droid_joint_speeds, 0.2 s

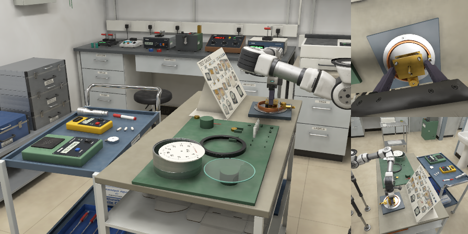R joints 2 104 95 103 77 82 -107, 542 -403 67, 0 0 -100, 7 -100 0, 78. Torso joints 616. Base. Camera 341 1399 632, 34 -87 -35, -93 -36 -2

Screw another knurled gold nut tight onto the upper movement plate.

[-0.04, 0.17, -0.18, -0.03, -0.18, 0.18, 0.13, 0.65, 0.000, 0.000, 0.000, 0.00]
